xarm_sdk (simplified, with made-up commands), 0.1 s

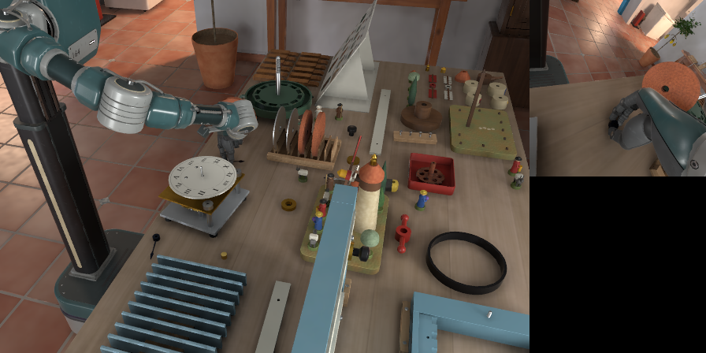R 487 43 815, 1 0 -100, -61 79 0, 9, tips 15 34 124, 24 58 125, 6 57 125, -10 40 58, -21 40 53. Base. Camera 888 -1004 1622, -21 76 -62, 97 25 -2
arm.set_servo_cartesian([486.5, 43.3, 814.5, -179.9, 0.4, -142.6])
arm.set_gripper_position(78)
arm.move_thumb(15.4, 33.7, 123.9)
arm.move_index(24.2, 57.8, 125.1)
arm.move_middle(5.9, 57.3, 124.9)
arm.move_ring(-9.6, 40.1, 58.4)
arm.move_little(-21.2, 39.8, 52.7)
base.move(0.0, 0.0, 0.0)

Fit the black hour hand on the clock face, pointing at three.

arm.set_servo_cartesian([486.9, 43.1, 826.0, -179.8, 0.3, -142.6])
arm.set_gripper_position(0)
arm.move_thumb(16.2, 43.7, 121.2)
arm.move_index(22.9, 52.7, 123.2)
arm.move_middle(6.4, 52.9, 123.3)
arm.move_ring(-9.6, 40.6, 57.2)
arm.move_little(-21.2, 40.8, 51.8)
base.move(-0.1, -0.1, 0.0)
